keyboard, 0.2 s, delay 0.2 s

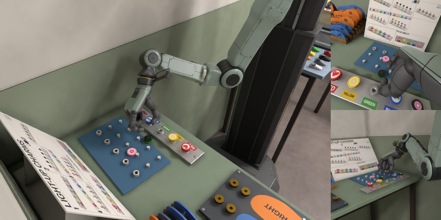R -57 665 668, 32 91 -28, -73 4 -68, 21, tips 22 29 129, 23 84 130, 8 53 89, -13 48 80. Camera 1535, 1 65 76, 100 -1 0

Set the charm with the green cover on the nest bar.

> a1 f5 s4 k2 q4 l1
